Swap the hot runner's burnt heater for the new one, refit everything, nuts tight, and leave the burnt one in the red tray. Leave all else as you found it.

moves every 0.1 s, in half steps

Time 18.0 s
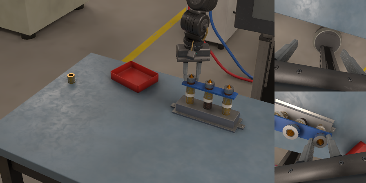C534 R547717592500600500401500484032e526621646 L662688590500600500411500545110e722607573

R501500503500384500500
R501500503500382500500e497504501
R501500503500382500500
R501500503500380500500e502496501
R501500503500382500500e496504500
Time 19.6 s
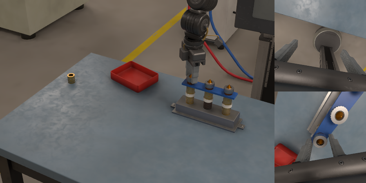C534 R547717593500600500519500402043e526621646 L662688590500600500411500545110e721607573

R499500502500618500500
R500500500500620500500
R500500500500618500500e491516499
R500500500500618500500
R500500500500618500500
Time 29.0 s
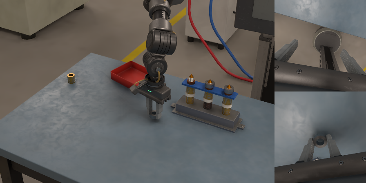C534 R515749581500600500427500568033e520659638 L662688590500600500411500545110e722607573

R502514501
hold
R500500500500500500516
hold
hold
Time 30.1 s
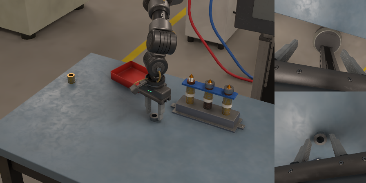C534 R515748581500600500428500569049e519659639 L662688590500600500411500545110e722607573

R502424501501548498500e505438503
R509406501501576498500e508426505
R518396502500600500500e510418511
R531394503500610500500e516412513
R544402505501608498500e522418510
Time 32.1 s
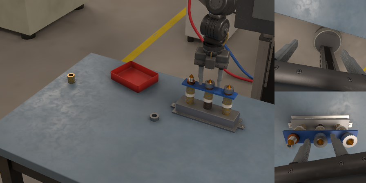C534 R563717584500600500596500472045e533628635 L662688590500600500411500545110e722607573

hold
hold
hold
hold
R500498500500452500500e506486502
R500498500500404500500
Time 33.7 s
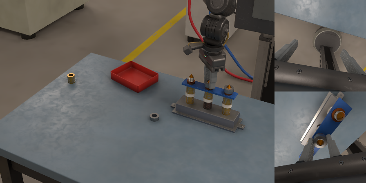C534 R562717584500600500459500591032e539620636 L662688590500600500411500545110e722607573

R501498503498382499500
R501498503498382499500e494504501
R501498503498380499500
R501498503498382499500e494504501
R501498503498382499500
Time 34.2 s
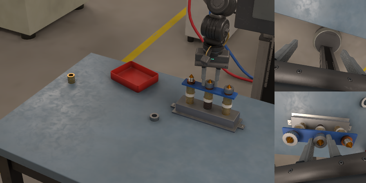C534 R562717584500600500402500518032e539620636 L662688590500600500411500545110e722607573

R501498503498382499500e494504501
R501498503500382500500
R501498503500382500500e494502501
R499498502500382500500
R499498502500384500500e496502502
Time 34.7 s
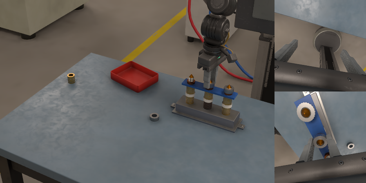C534 R563717584500600500437500422032e539619636 L662688590500600500411500545110e721607573

R499498502500382500500
R499498502500382500500e496502502
R499498502500380500500
R499498502500390500511
R499498502500430500500
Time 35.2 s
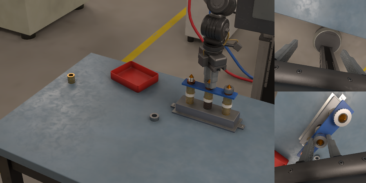C534 R563717584500600500539500408032e540618636 L662688590500600500411500545110e722607573

hold
hold
R500500500500500500500
hold
R500500500
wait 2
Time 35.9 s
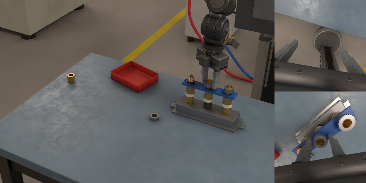C534 R563717584500600500557500418043e541618637 L662688590500600500411500545110e722607573

R500500500500548500500
R500500500500596500500
R498500499500616500500
R498500499500618500500
R500500500500620500500
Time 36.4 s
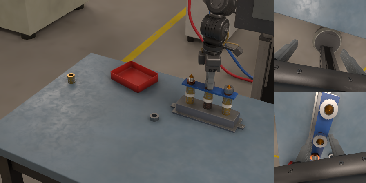C534 R562717584500600500485500401043e537622636 L662688590500600500411500545110e722607573

R502500501500618500500
R502500501500618500500
R500500500500618500500e489518498
R498500499500618500500
R499500502500616500500
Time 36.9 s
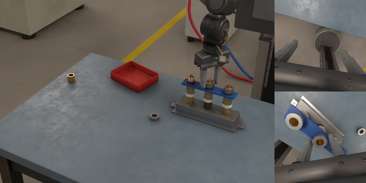C534 R562717584500600500406500467043e534628635 L662688590500600500411500545110e722607573

R501500503500618500500e497504501
R500500500500618500500
R502500501500618500500e503496499
R500500500500618500500e502496501
R500500500500618500500e503496499
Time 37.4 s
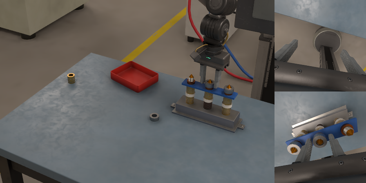C534 R562717584500600500426500567043e533629635 L662688590500600500411500545110e722607573

R500500500500620500500e500498500
R500498500500618500500
R500500500500618500500e502498501
R500500500500618500500
R502500501500616500500e502496501
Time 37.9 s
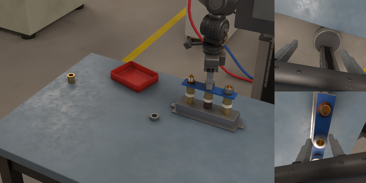C534 R562717584500600500514500599043e533629635 L662688590500600500411500545110e722607573

R502500501500618500500e500498500
R499500502501618498500e502496501
R500500500501618498500e499500502
R500498500500618500500e497502501
R500498500500618500500e500498500
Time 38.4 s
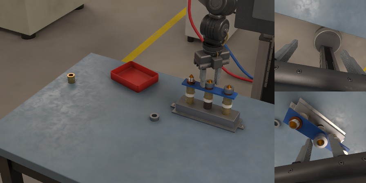C534 R562717584500600500597500524043e533629635 L662688590500600500411500545110e722607573

R500500500500610500483
R500500500500570500500
hold
R500500500500504500500
hold
R500500500500500500493
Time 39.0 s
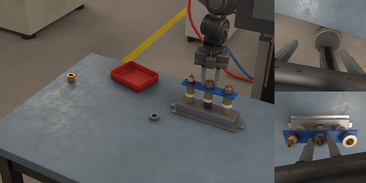C534 R562717584500600500596500472033e533630635 L662688590500600500411500545110e722607573

hold
hold
R500500500500452500500e505486503
R500500500500404500500
R500500500500382500500
R500500500500382500500e511476505
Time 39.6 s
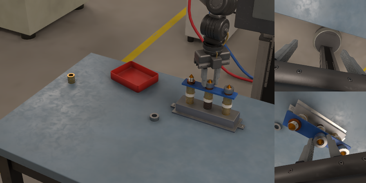C534 R562717584500600500596500527033e534627635 L662688590500600500411500545110e722607573

R500500500500384500500
R500500500500382500500
R500500500500380500500e515476503
R500500500500382500500
R500500500500382500500
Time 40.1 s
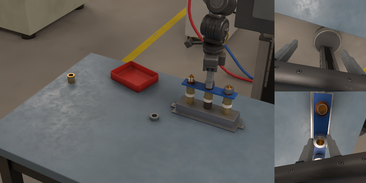C534 R562717584500600500513500599033e538621636 L662688590500600500411500545110e721607573

R500500500499382502500e505492503
R500500500499380502500e499500502
R499500502500382500500
R499500502500382500500e499500502
R499500502500382500500e496502502
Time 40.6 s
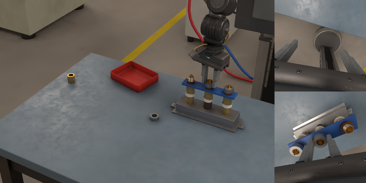C534 R562717584500600500419500558033e539620636 L662688590500600500411500545110e722607573

R499500502500382500500e497502501
R499500502500380500500e497500501
R499500502500382500500
R499500502500382500500e499498502
R499500502500382500500e497502501
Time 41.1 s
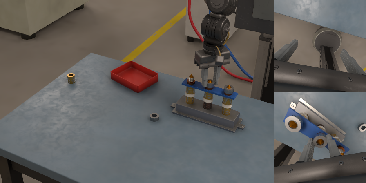C534 R562717584500600500410500456033e539619636 L662688590500600500411500545110e722607573

R499500502500380500500e497502501
R499500502500382500500e499500502
R499500502500382500500e499500502
R499500502500382500500e499500502
R499500502500382500500e500500500
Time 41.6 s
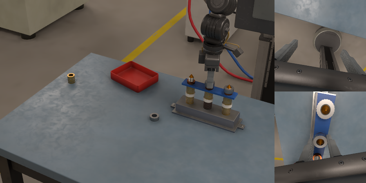C534 R563717584500600500497500400033e539619636 L662688590500600500411500545110e722607573

R499500502500382500500
R499500502500390500510
R499500502500428500500
hold
hold
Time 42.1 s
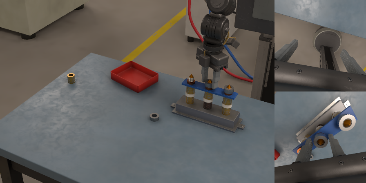C534 R562717584500600500557500418043e541617637 L662688590500600500411500545110e722607573

hold
hold
R501500498500548500500
R501500498500596500500
R498500499500618500500
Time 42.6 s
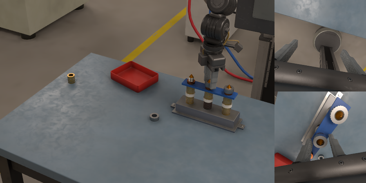C534 R563717584500600500516500401043e539619636 L662688590500600500411500545110e722607573

R498500499500618500500
R499500502500616500500
R502500501500618500500e487518499
R502500501500618500500
R500500500500618500500
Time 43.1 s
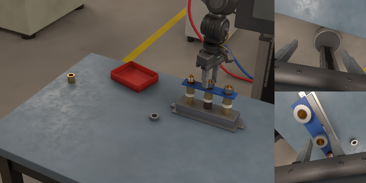C534 R563717584500600500421500439043e535625636 L662688590500600500411500545110e722607573

R500500500500618500500
R500500500500618500500
R500500500500618500500e498504499
R500500500500616500500e503496499
R502498501500620500500e503496499
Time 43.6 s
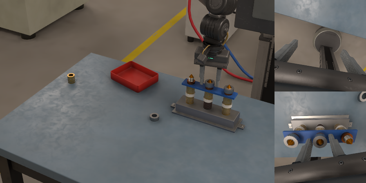C534 R562717584500600500409500540043e533628635 L662688590500600500411500545110e721607573

R502500501500620500500e500500500
R500500500500616500500
R500500500500616500500e503498499
R500500500500618500500
R500500500500618500500e503492502
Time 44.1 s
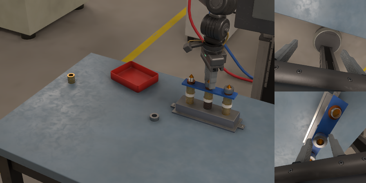C534 R563717584500600499492500600043e533629635 L662688590500600500411500545110e721607573

R500500500500618500500
R499498502500618500500e500500500
R500500500501618498500e499498502
R500500500501618498500e500498500
R500500500500618500500e500500500
